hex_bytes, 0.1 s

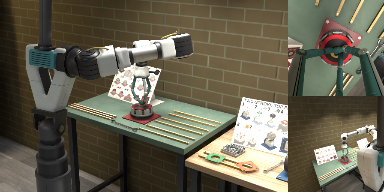R -14 746 2067, 1 100 1, -68 1 -73, 11, tips 0 -14 198, 4 -8 193, 10 9 192. Camera 827, 0 32 95, 100 1 0

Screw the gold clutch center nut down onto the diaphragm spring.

7FC7FE8057F17F2A9CFFF8008008008008008007F980580D
